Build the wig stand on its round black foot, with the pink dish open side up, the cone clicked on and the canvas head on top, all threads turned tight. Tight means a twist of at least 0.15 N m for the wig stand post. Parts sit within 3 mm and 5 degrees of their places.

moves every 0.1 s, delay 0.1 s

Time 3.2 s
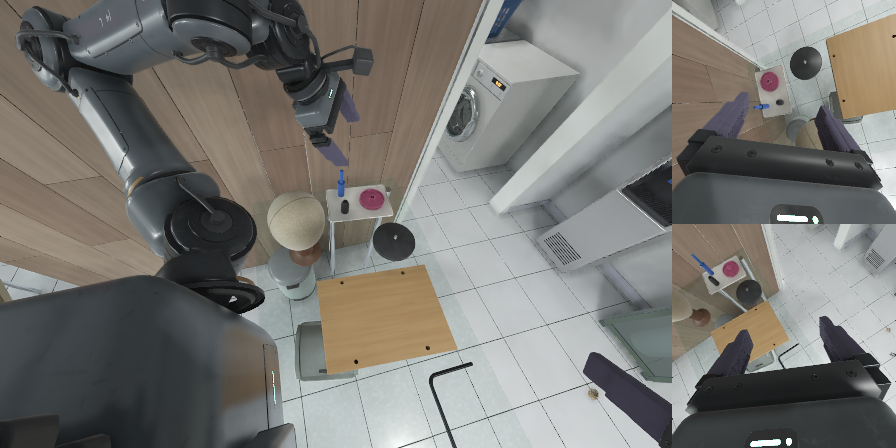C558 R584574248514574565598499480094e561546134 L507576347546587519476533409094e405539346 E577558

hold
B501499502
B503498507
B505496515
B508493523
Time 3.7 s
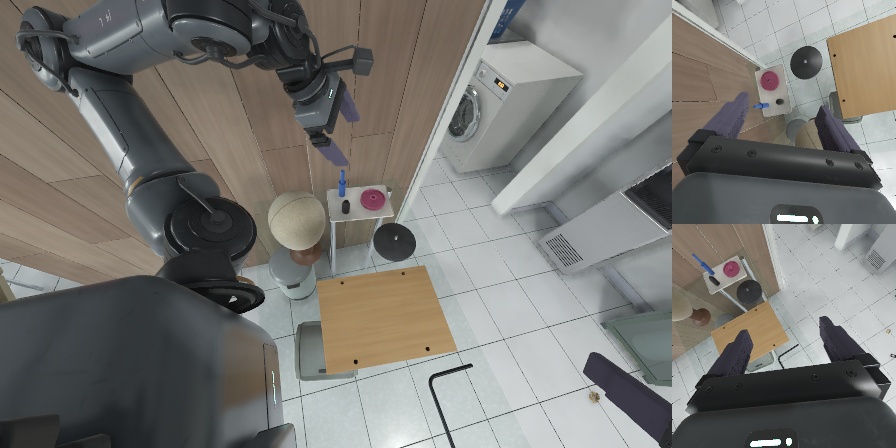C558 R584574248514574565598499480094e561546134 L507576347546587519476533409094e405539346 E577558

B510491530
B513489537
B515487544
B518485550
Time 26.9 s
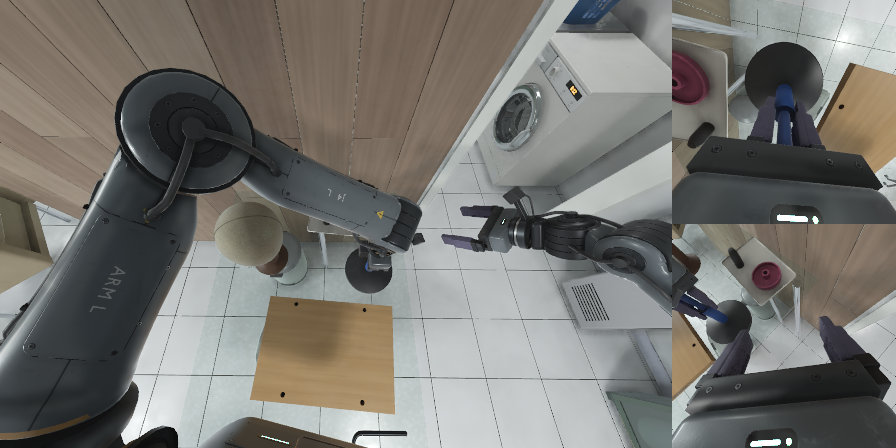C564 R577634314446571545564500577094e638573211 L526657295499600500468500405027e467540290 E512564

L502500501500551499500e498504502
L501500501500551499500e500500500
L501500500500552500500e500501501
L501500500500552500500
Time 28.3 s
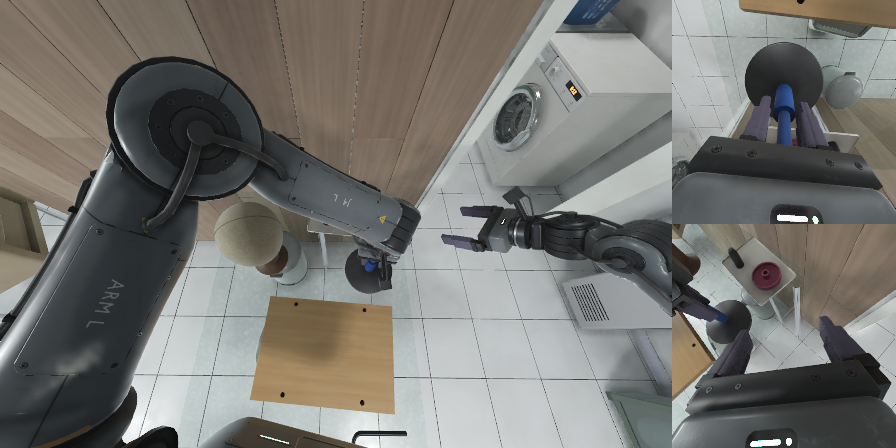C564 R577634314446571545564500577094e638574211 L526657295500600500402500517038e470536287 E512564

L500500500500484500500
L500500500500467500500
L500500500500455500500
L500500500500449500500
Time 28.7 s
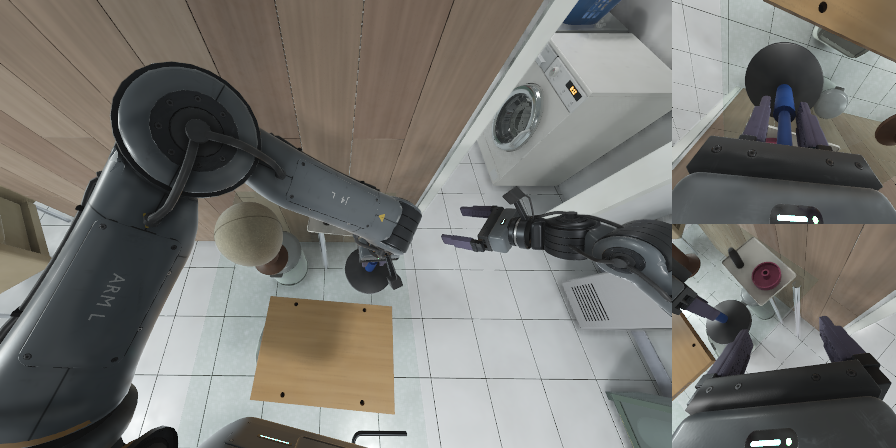C564 R577634314446571545564500577094e638574211 L526657295500600500406500465038e468540290 E512564

L500500500500446500500
L500500500500445500500
L500500500500445500500
L500500500500446500500
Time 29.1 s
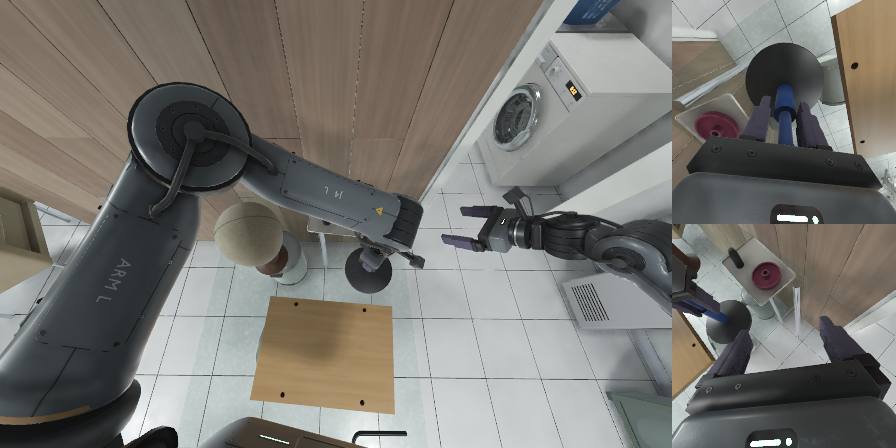C564 R577634314446571545564500577094e638574211 L526657295500600500463500407038e463547294 E512564

L500500500500446500500
L500500500500446500500
L500500499500446500500
L500500500500446500500
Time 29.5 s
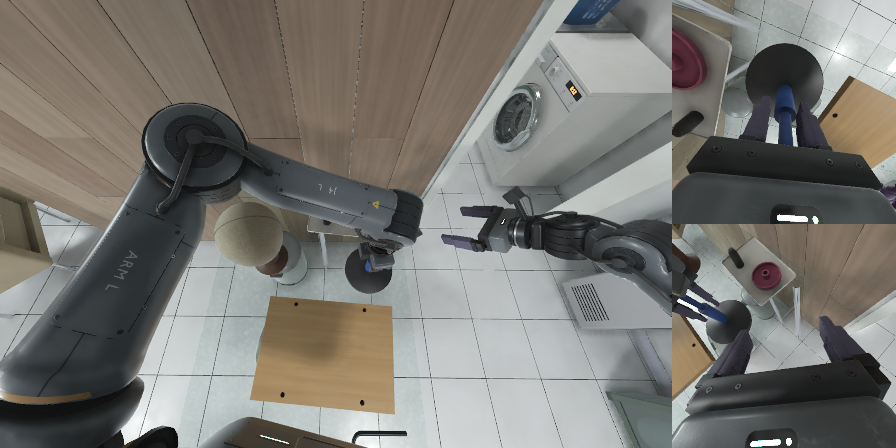C564 R577634314446571545564500577094e638574211 L526657295500600500534500406038e460555297 E512564

L501501500500446500500e496513503
L500501500501445500500
L500500500500445500500e501504500
L500499500500446500500e500499500
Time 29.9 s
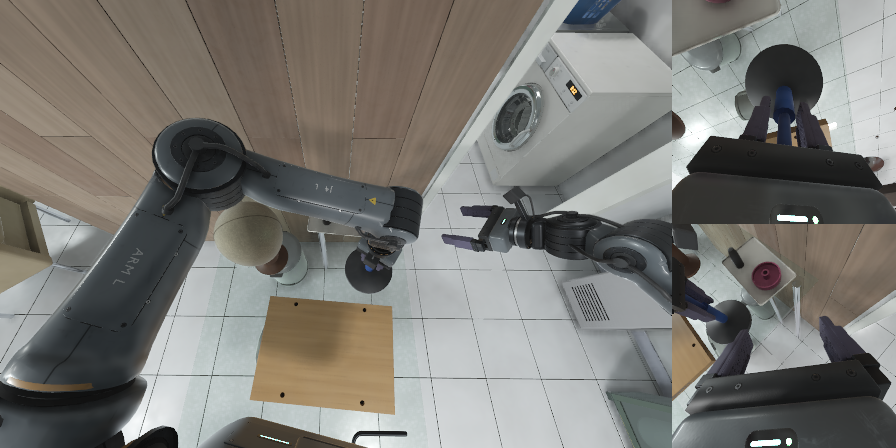C564 R577634314446571545564500577094e638573211 L526657295500600500593500463038e458559298 E512564

L500500500500446500500e502498499
L500501499500445500500e500500500
L500500500500446500500e500500500
L500500500500446500500e502497499
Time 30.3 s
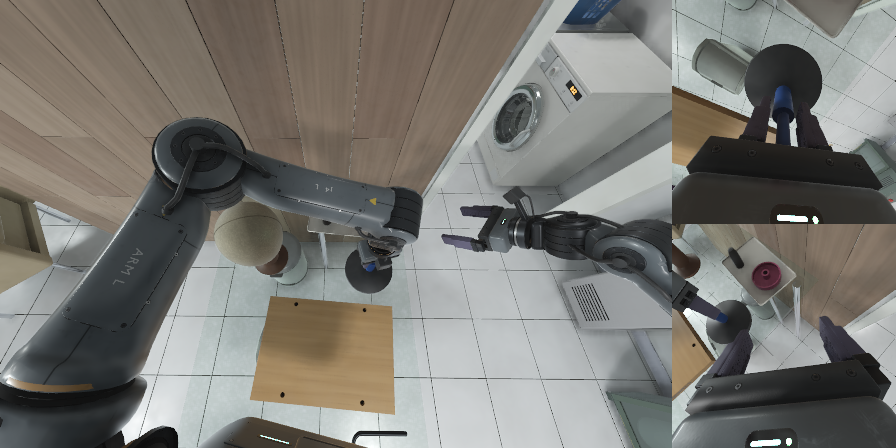C564 R578634314446571545564500577094e638573211 L526657295500600500590500543038e458559298 E512564

L500500500500446500500e500499500
L500500500500446500500e500501500
L500500500500445500500e500501500
L500499500500445500500e500500500
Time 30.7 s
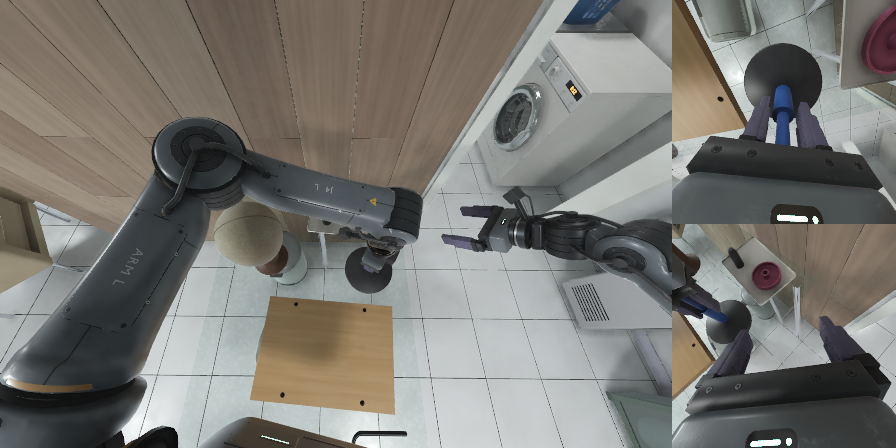C564 R577634314446571545564500577094e638573211 L526657295500600500529499596038e459559298 E512564

L500500500499446500500e500500500
L500500500499447500481e498502501
L500500500500452500500
L500500500500461500500e500499500
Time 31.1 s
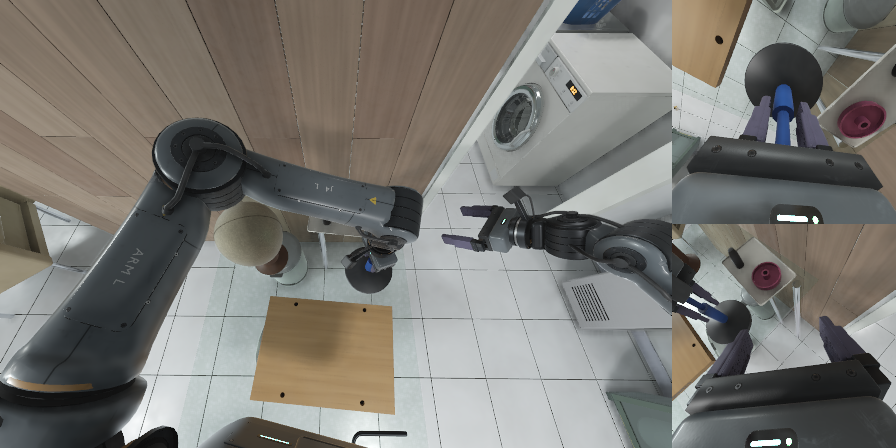C564 R577634314446571545564500577094e638573211 L526657295500600500452500588038e458561298 E512564

L500500500500478500500
L500500500500493500500e501493499
hold
hold
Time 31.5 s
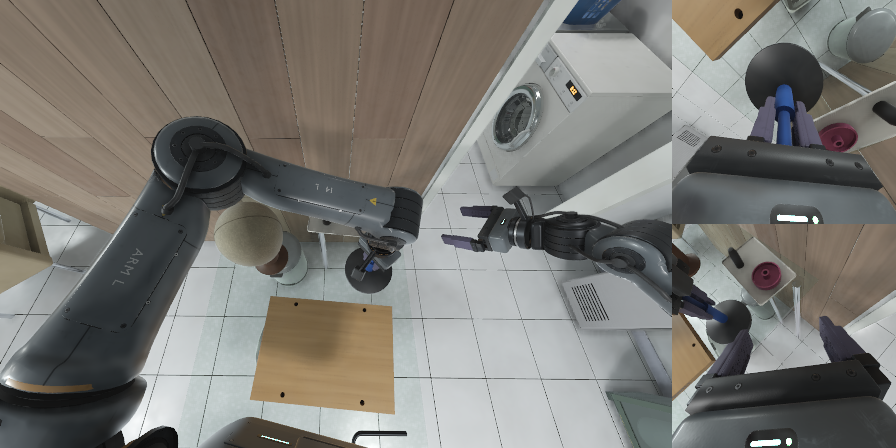C564 R578634314446571545564500577094e638574211 L526657295500600500436500577027e459558298 E512564

hold
hold
L500500501500516500500
L500500501500533500500
L500500501500545500500
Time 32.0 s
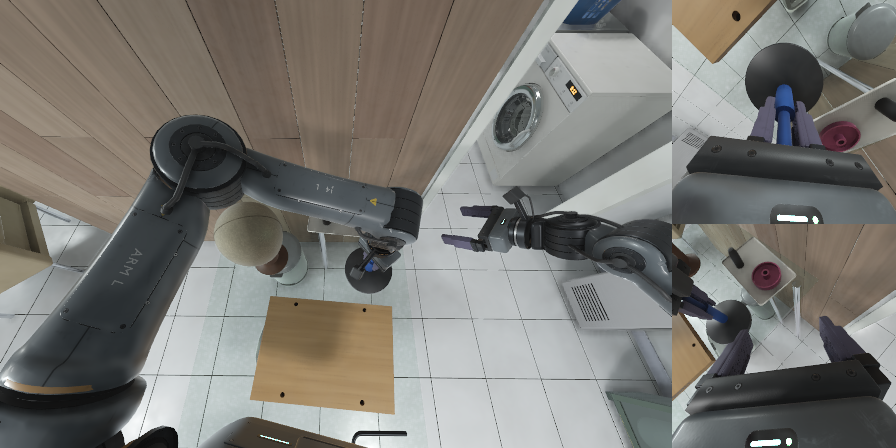C564 R577634314446571545564500577094e638573211 L526657295500600500450500586027e459557297 E512564

L500500501500552500500e507484495
L500500501500554500500
L500500501500555500500
L500500501500555500500e507483493
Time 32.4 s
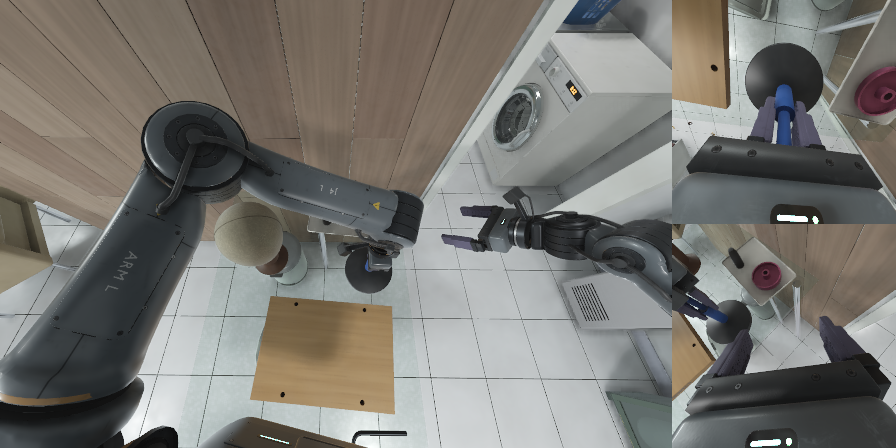C564 R577634314446571545564500577094e638574211 L526657295500600500524500597027e462550295 E512564

L500500501500555500500
L500500501500555500500
L500500502500555500500e509482491
L500500502500555500500e507487493
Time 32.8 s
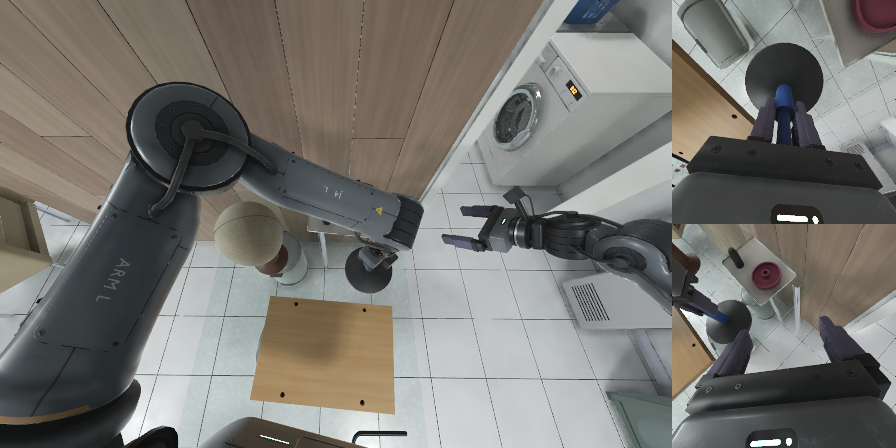C564 R577634314446571545564500577094e638573211 L526657295500600500588500547027e466543292 E512564

L500500502500556500500e503495497
L500500502500556500500e499499500
L500500502500555500500e500500500
L501500502500555500500e500500500
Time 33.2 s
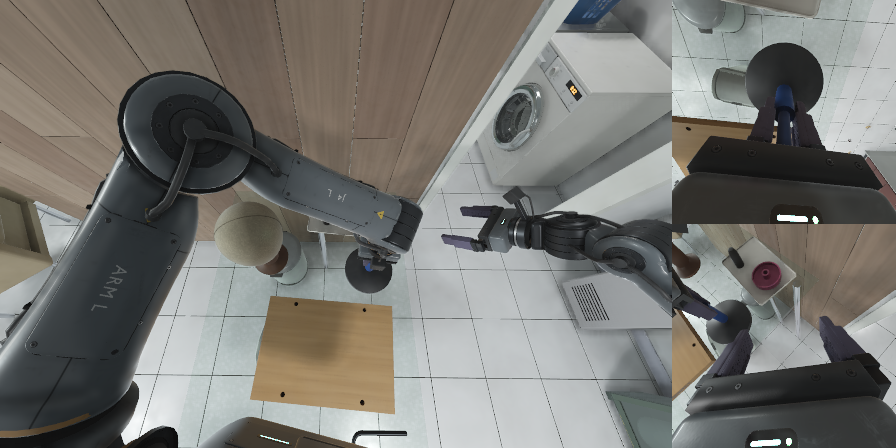C564 R577634314446571545564500577094e638573211 L526657295500600500590500456027e466542291 E512564

L501500502500555500500e500500500
L501500502500555500500e500500500
L501500502500555500500e500499500
L501500501500555500500e500500500
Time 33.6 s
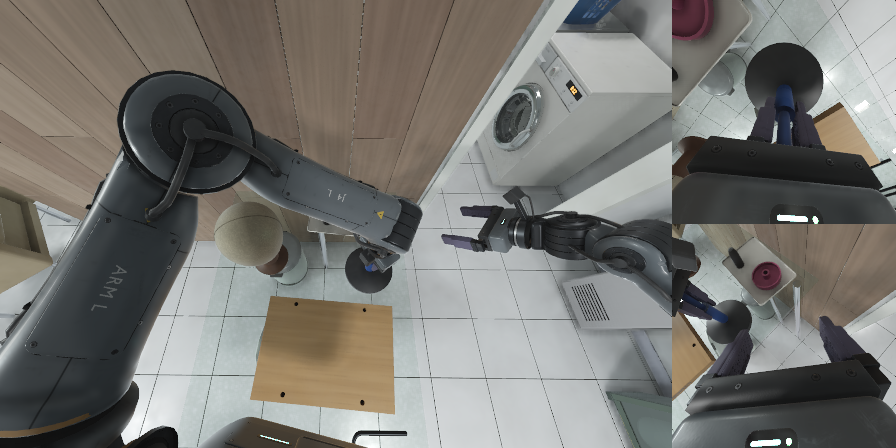C564 R577634314446571545564500577094e638573211 L526657295500600500538500408027e467541291 E512564

L501500501500555500500e500500500
L501500501500555500500e501499499
L501500501500556500500e500500500
L501500501500556500500e500503501
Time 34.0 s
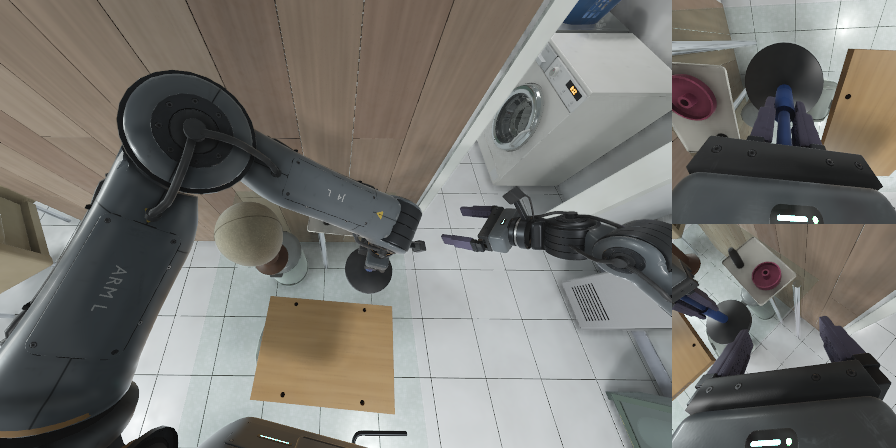C564 R577634314446571545564500577094e638573211 L526657295500600500448500415027e466541291 E512564

L501500501500555500500e500500500
L501500501500554500500e502499499
L501500500500553500500
L501500500500548500500
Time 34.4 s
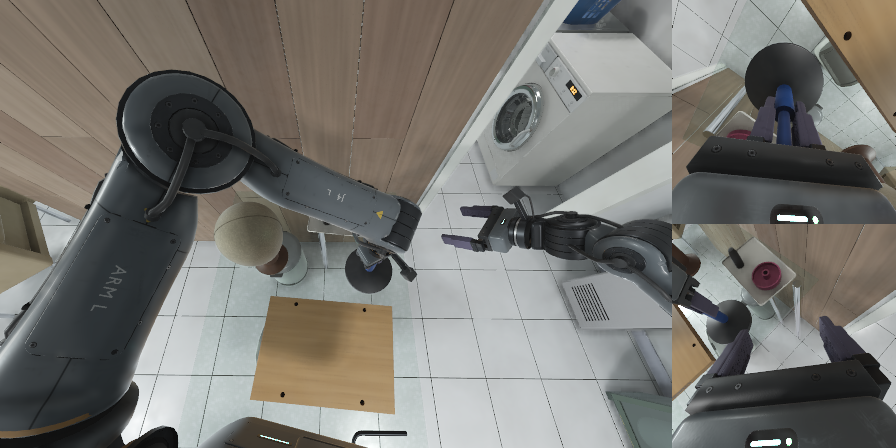C564 R577634314446571545564500577094e638573211 L526658295500600500404500471027e467540290 E512564

L500500500500539500511
L500500500500523500500
hold
hold
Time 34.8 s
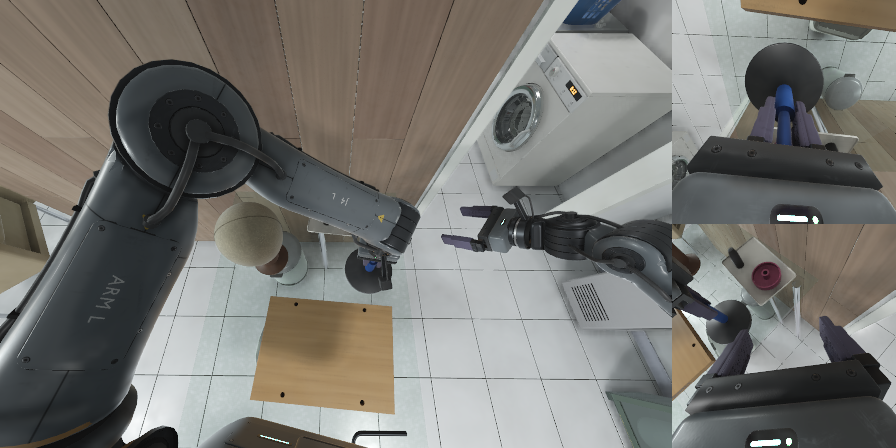C564 R577634314446571545564500577094e638574211 L526658295500600500402500519029e469537288 E512564

hold
hold
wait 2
L500500500500485500500
L500500500500469500500
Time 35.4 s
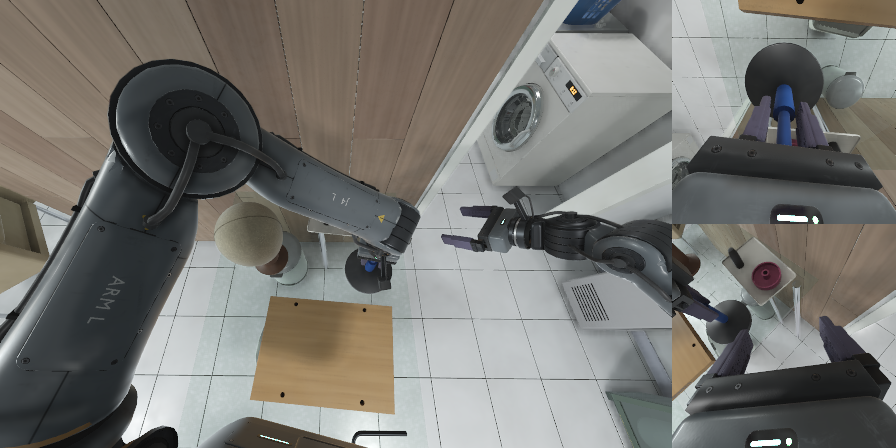C564 R577634314446571545564500577094e638574211 L526658295500600500401500515038e469538289 E512564

L500500500500458500500
L500500500500452500500
L500500500500450500500
L500500500500449500500
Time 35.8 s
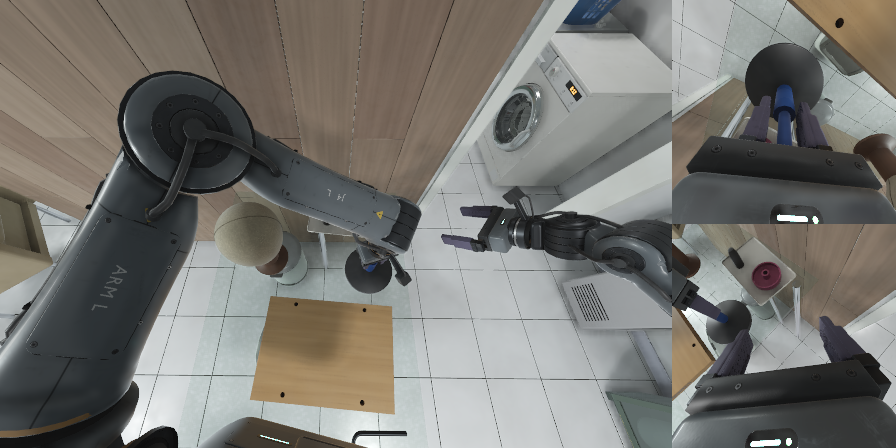C564 R577634314446571545564500577094e638574211 L526658295500600500413500451038e465544293 E512564

L500500500500449500500
L501500500500449500500
L501500500500449500500
L500501500500450500500
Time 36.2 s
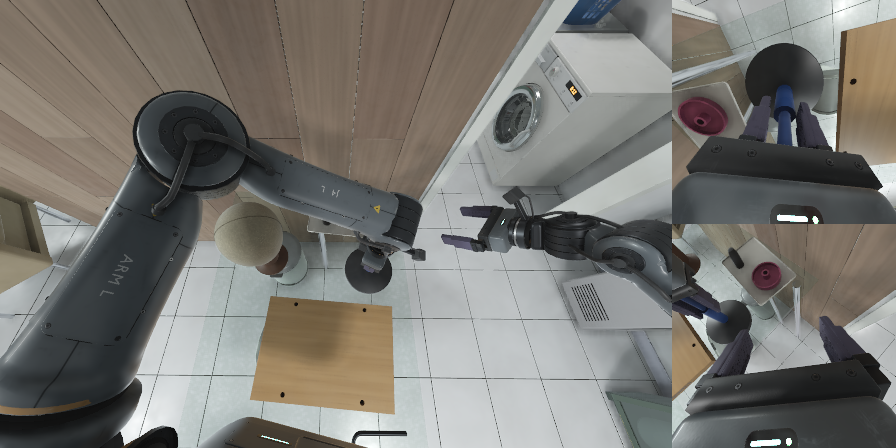C564 R577634314446571545564500577094e638574211 L526657295500600500473500404038e462551296 E512564

L500501500500450500500
L500500500500449500500
L500500500500449500500e496512503
L500500500500449500500
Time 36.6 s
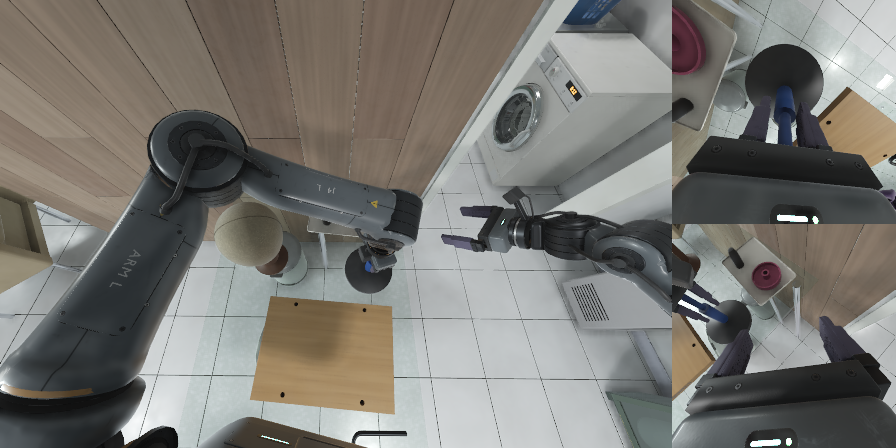C564 R577634314446571545564500577094e638574211 L526658295500600500548500412038e459558298 E512564

L500500500500449500500e499507501
L500500500500449500500e500502500
L500500500500449500500e502499499
L500500500500450500500e500500500
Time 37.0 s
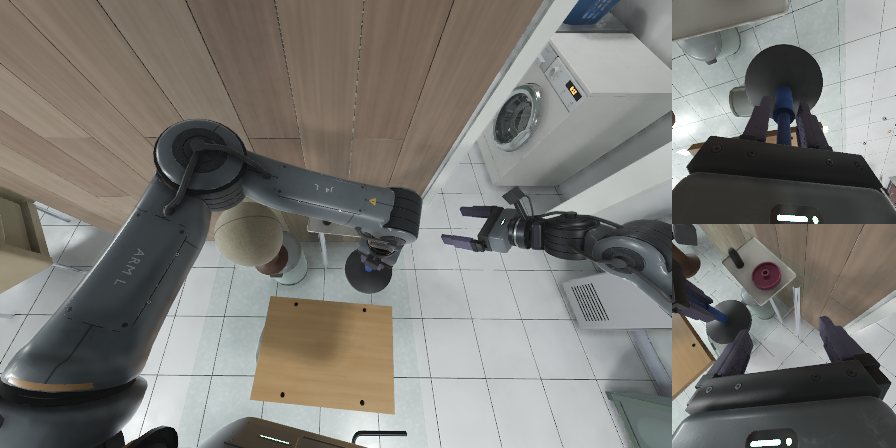C564 R577634314446571545564500577094e638573211 L526657295500600500596500471038e459559298 E512564

L500500500500450500500e500499500
L500500500500449500500e500499500
L500500499500449500500e500499500
L500500499500449500500e500500500
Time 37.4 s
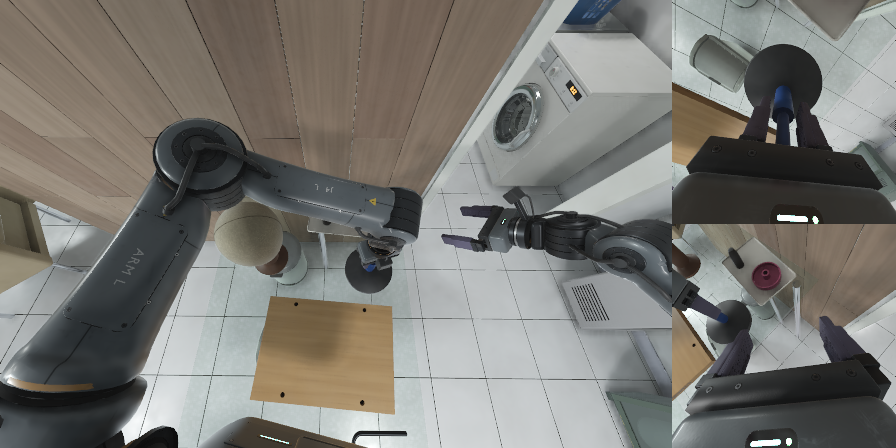C564 R577634314446571545564500577094e638573211 L526657295500600500588500547038e459559298 E512564

L500500500500449500500e500500500
L500500501500449500500e500500500
L500500500499449500500e502498499
L500500500499449500500e500500500
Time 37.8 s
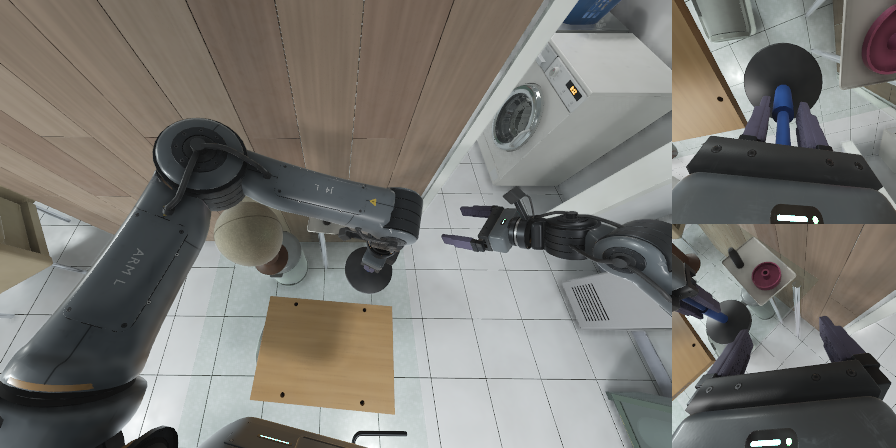C564 R577634314446571545564500577094e638573211 L526657295500600500530500595038e459559298 E512564

L500500500500449500500e500500500
L500500500500450500481e500500500
L500500500500456500500
L500500500500464500500
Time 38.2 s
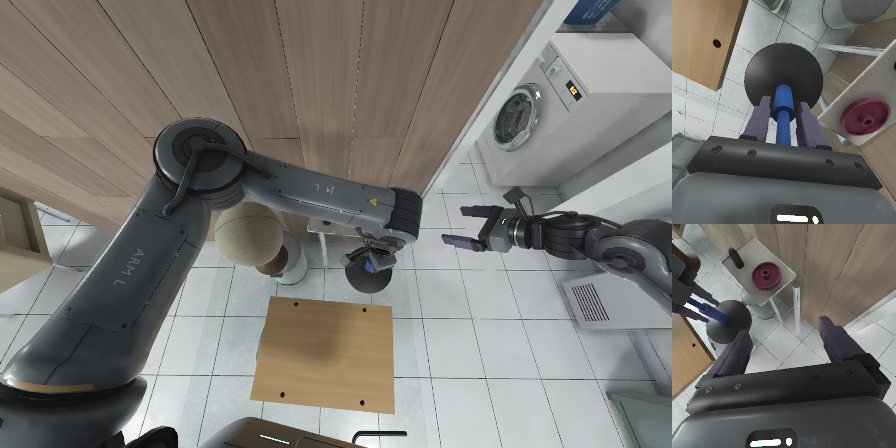C564 R577634314446571545564500577094e638573211 L526657295500600500456500590038e458560298 E512564

L500500500500479500500
L500500500500493500500
hold
L500500500500500500500
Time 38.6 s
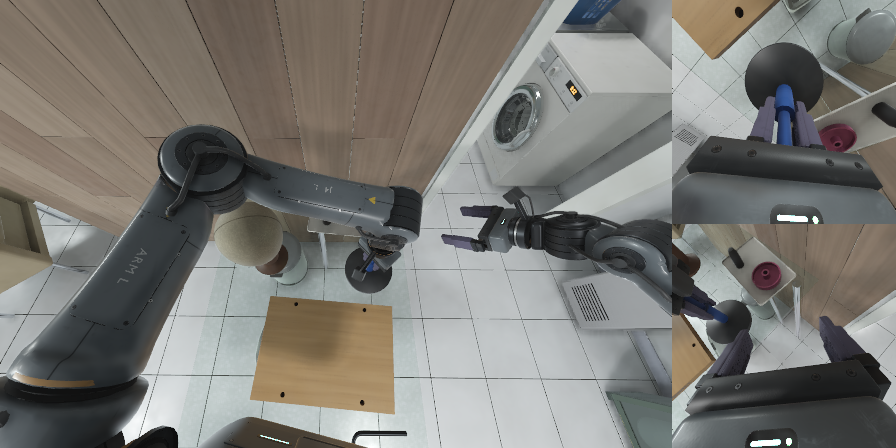C564 R578634314446571545564500577094e638573211 L526657295500600500434500575027e458562299 E512564

hold
hold
L500500500500516500500
L500500500500534500500e503488498
L500500500500545500500
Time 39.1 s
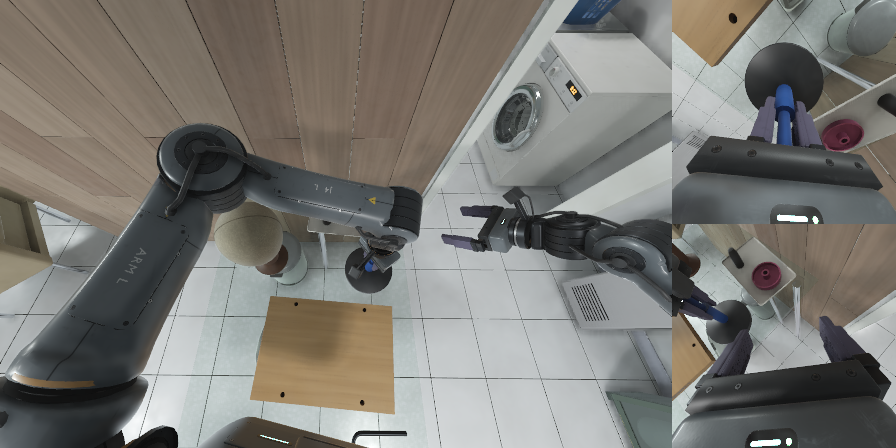C564 R577634314446571545564500577094e638574211 L526658295500600500463500593027e459560298 E512564

L500500501500551500500
L499500501500554500500e504483496
L499500501500554500500
L499500501500554500500
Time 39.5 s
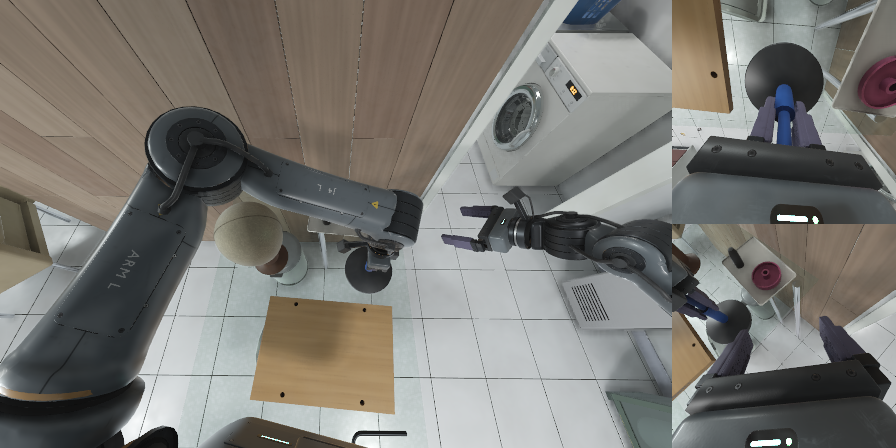C564 R577634314446571545564500577094e638573211 L526657295500600500533500594027e461553296 E512564

L500500501500555500500e509483493
L500500501500554500500
L500500502500554500500
L500500502500555500500e509483491
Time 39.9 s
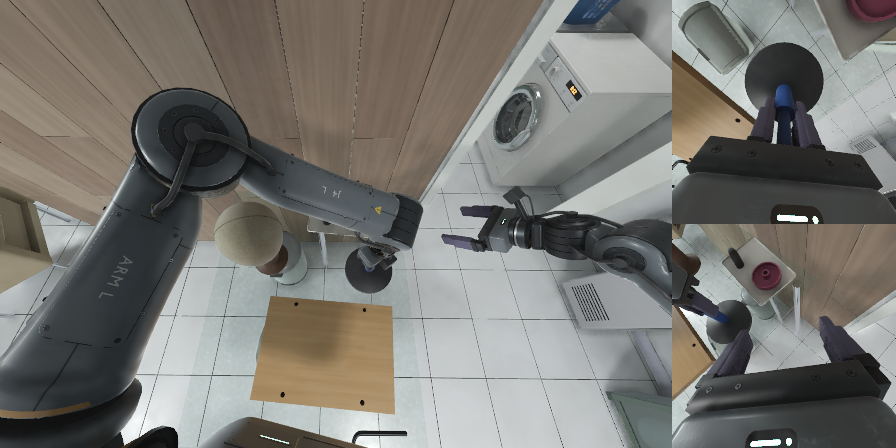C564 R577634314446571545564500577094e638573211 L526657294500600500592500539027e464546294 E512564

L500500502500555500500
L500500502500554500500e505492495
L500500502500554500500e500499500
L501500502500555500500e500501501
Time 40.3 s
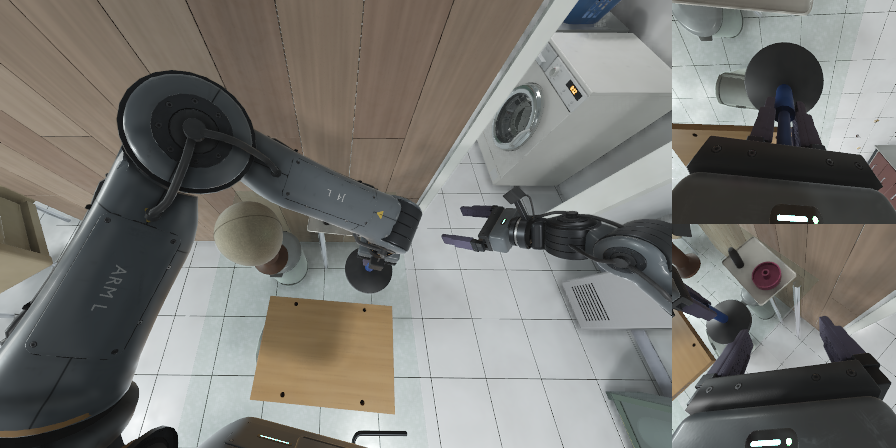C564 R577634314446571545564500577094e638573211 L526657294500600500591500458027e466542291 E512564

L501500502500554500500e501501500
L501500502500554500500e500500500
L501500502500555500500e500500500
L501500502500555500500e500500500
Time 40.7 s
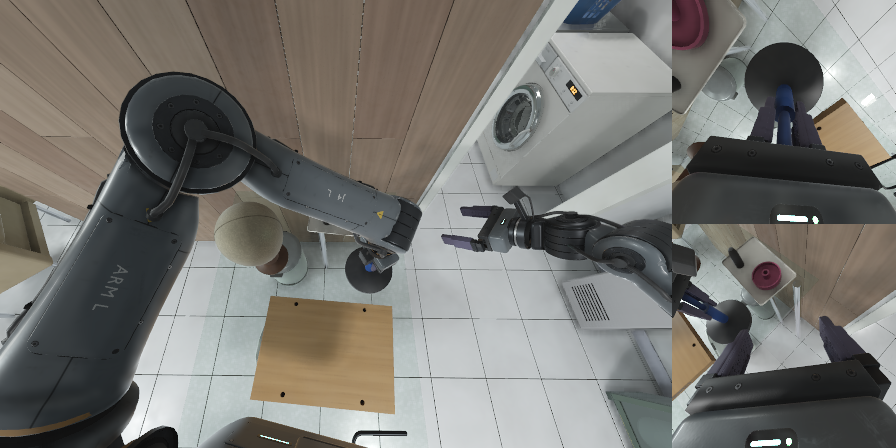C564 R577634314446571545564500577094e638573211 L526658295500600500530500405027e466542291 E512564

L501500501500554500500e500500500
L501500501500554500500e500500500
L501500501500555500500e500500500
L501500501500555500500e500500500
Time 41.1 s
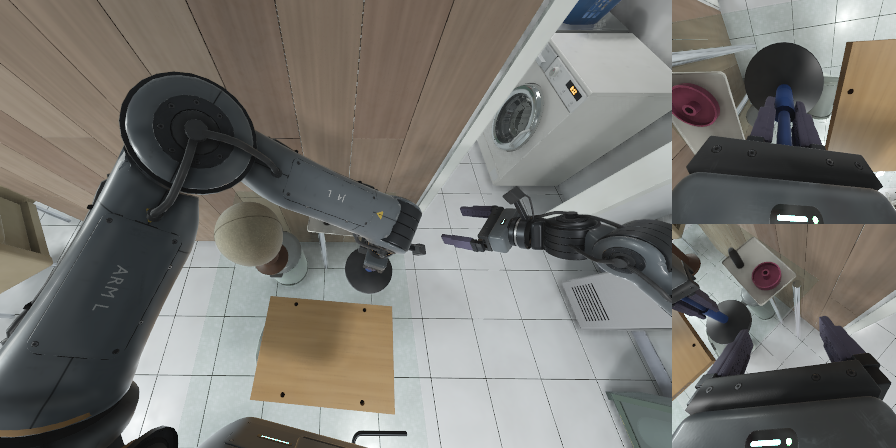C564 R577634314446571545564500577094e638573211 L526658295500600500440500420027e467542291 E512564

L501500501500555500500e500500500
L501500500500554500500e500500500
L501500500500553500500
L501500500500548500500
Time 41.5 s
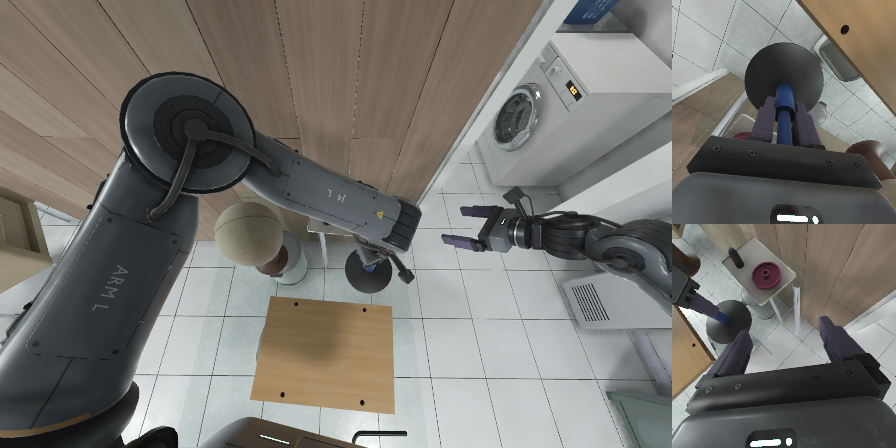C564 R577634314446571545564500577094e638573211 L526658295500600500402500479027e467541290 E512564

L501500500500539500511
L500500500500522500500
L500500500500507500500
hold
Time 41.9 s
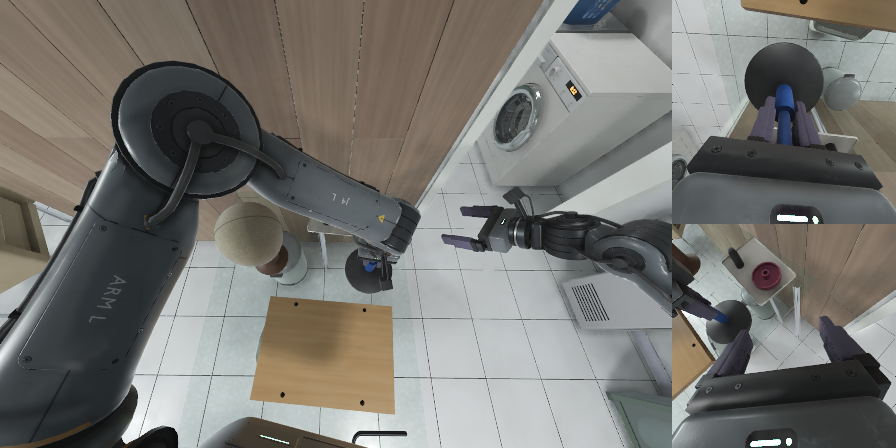C564 R577634314446571545564500577094e638573211 L526658295500600500401500516028e469538288 E512564

L500500500500500500500
hold
hold
hold
L500500500500485500500
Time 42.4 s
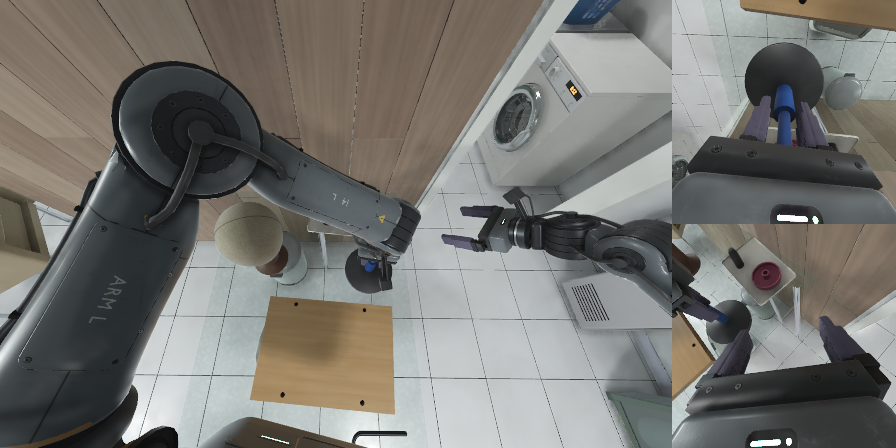C564 R577634314446571545564500577094e638574211 L526658295500600500401500516038e469538288 E512564

L500500500500468500500
L500500500500457500500
L500500500500451500500
L500500500500449500500
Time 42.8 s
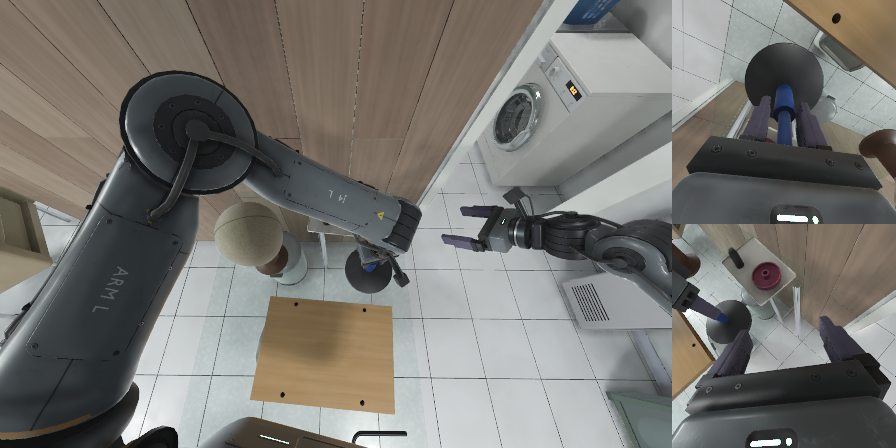C564 R577634314446571545564500577094e638574211 L526658295500600500410500456038e466543292 E512564

L500500500500449500500
L500500500500449500500
L500501500500449500500
L500501500500448500500
